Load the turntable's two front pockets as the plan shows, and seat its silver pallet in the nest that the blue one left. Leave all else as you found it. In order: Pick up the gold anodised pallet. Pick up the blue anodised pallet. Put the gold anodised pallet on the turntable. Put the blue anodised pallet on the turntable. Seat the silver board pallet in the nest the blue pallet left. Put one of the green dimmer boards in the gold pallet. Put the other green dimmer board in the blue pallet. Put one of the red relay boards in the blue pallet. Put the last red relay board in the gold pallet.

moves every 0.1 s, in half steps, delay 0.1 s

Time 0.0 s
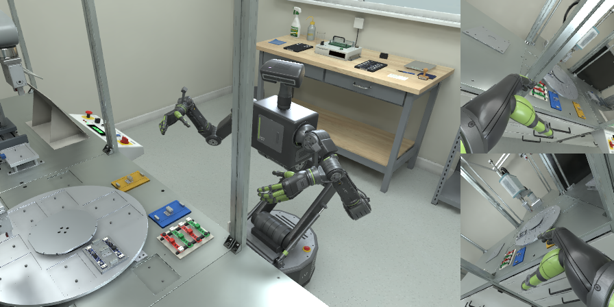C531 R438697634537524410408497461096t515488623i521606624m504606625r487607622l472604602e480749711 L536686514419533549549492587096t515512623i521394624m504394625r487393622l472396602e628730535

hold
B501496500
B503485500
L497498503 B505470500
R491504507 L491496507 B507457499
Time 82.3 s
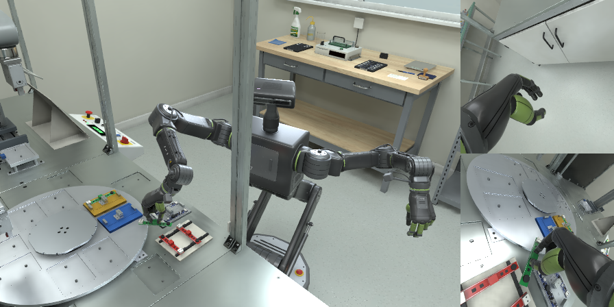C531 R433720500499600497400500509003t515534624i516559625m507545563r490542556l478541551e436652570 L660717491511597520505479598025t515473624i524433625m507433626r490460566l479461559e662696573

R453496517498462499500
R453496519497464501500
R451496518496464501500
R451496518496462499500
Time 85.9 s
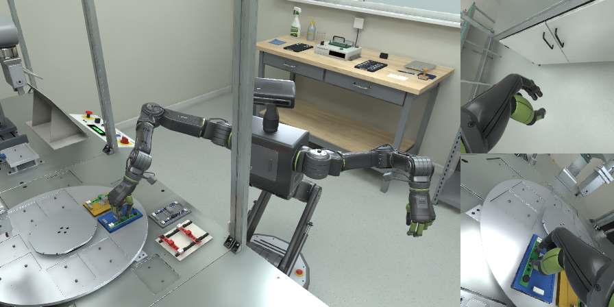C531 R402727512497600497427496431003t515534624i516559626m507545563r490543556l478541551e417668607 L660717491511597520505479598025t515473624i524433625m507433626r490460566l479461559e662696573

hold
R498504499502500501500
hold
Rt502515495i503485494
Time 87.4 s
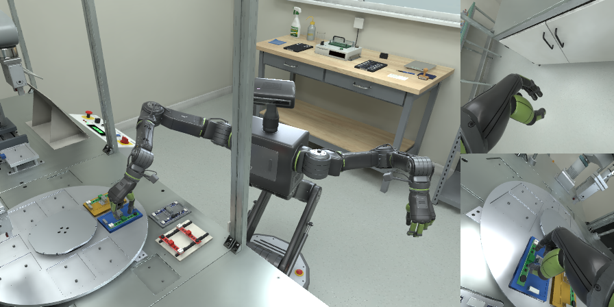C531 R403722512493600500428495431018t515523624i515570626m506543572r490540563l478540556e418665605 L660717491511597520505479598025t515473624i524433625m507433626r490460566l479461559e662696573

R524482494501482504500m500500502r500500502l500500502
R535496491500474506500e503492503
R542502490501468509500
R546502489501466509500
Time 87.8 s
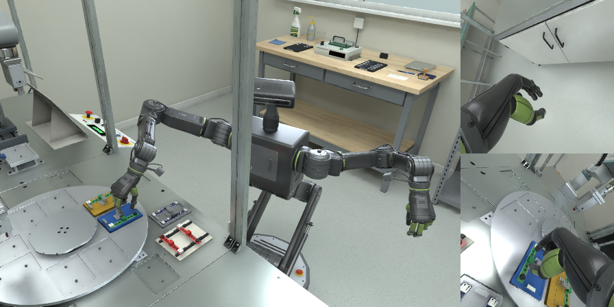C531 R408717511490600499437493422017t515524624i515569626m506543574r490540566l478540559e418664606 L660717491511597520505479598025t515473624i524433625m507433626r490460566l479461559e662696573

R546502489501464509500l501499501
R546502489501464509500
R546502489501464509500
R548502490501464509500
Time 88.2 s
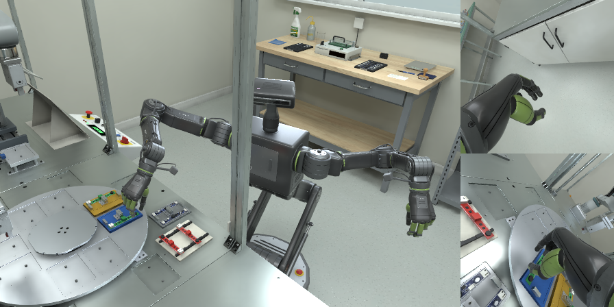C531 R418717508483599497460491409017t515524624i515569626m506543574r490540566l479539560e418664607 L660717491511597520505479598025t515473624i524433625m507433626r490460566l479461559e662696573

R548502490501464509500e502494494
R547502487501464509500e503492492
R547502487501464509500e503494491
R546502489501466509500e501498490
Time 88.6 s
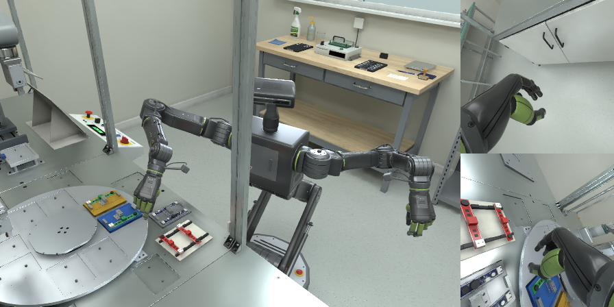C531 R429717506477597493487490401017t515524624i515569626m506543574r490540566l479539560e419663605 L660717491511597520505479598025t515473624i524433625m507433626r490460566l479461559e662695573

R548502490501464509500e501496490
R546502489501464509500e502496488
R546502489502464507500e503496486
R546502489500464506500e503494486
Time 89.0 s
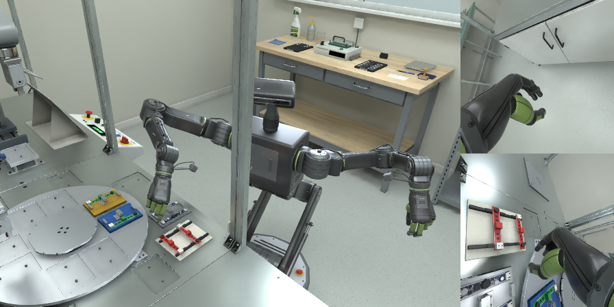C531 R439718503472595488514491401017t515524624i515569626m506543574r490540566l479539560e419662603 L660717491511597520505479598025t515473624i524433625m507433626r490460566l479461559e662696573

R546502491499464508500
R546502491501464509500
R546502491501466509500
R546502489501466509500
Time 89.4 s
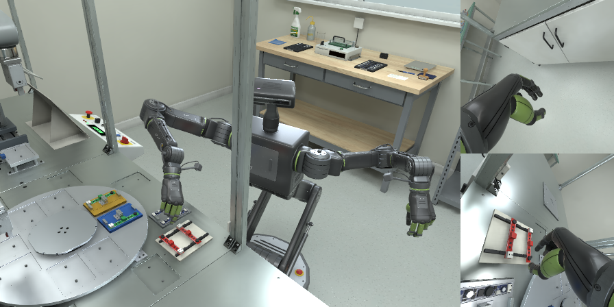C531 R449718501470593481540494409017t515524624i515569626m506543574r490540566l479539560e420661599 L660717491511597520505479598025t515473624i524433625m507433626r490460566l479461559e662696573

R544502490502466507500
R539502491502468507500
R532502493500472506500
R525506494501478504500
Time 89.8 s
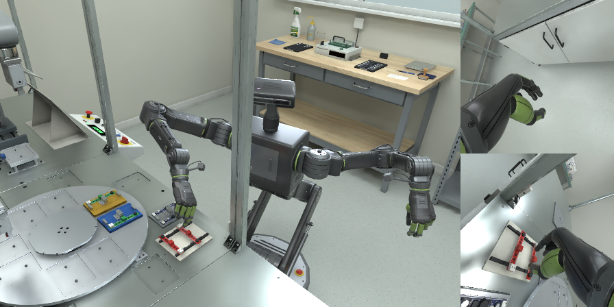C531 R460718499470592474562498421017t515524624i515569626m506543574r490540566l479539560e421660594 L660717491511597520505479598025t515473624i524433625m507433626r490460566l479461559e662696573

R517512495501484503500
R510516497e504500489
R503518497500496500500e503498492
R498512499e501500496
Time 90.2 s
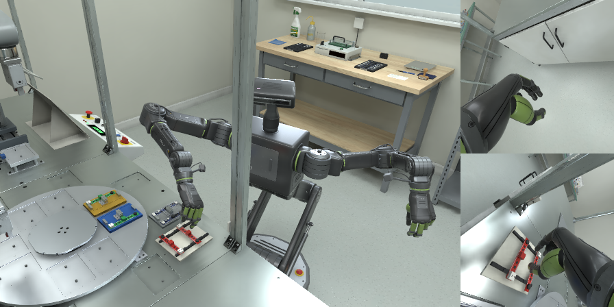C531 R464721498470591471571501429017t515524624i515569626m506543574r490540566l479539560e422661590 L660717491511597520505479598025t515473624i524433625m507433626r490460566l479461559e662696573

Re500500500
hold
R498500499
hold
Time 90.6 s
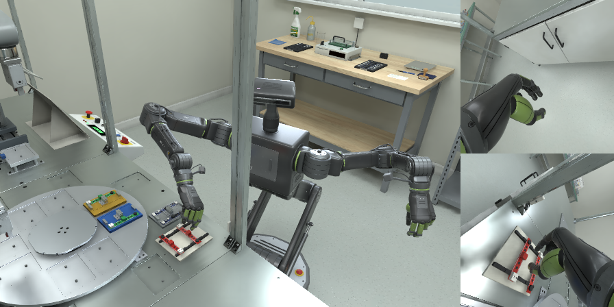C531 R464722498470591471571501430017t515524624i515569626m506543574r490540566l479539560e422661590 L660717491511597520505479598025t515473624i524433625m507433626r490460566l479461559e662696573

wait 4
R498508499
R499518497500502500500
R499526497
R496528499
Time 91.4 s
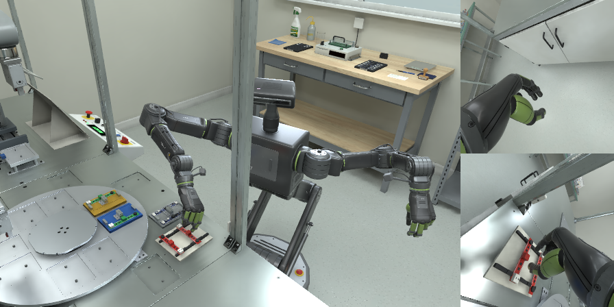C531 R465725497470591471571501429017t515524624i515569626m506543574r490540566l479539560e422661589 L660717491511597520505479598025t515473624i524433625m507433626r490460566l479461559e662696573

R496526499
R496522499
R498514499
R498508499
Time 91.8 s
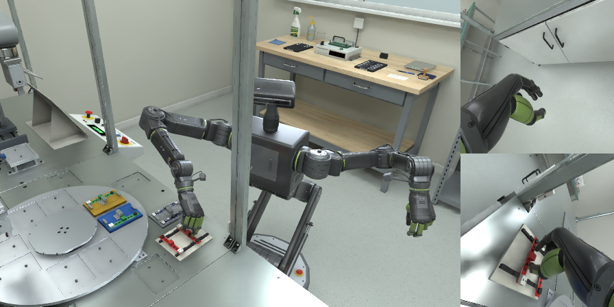C531 R464730497470591471571501430017t515524624i515569626m506543574r490540566l479539560e421664588 L660717491511597520505479598025t515473624i524433625m507433626r490460566l479461559e662696573

hold
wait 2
Rt500505500i500493500
hold
Rt500505500i501493499
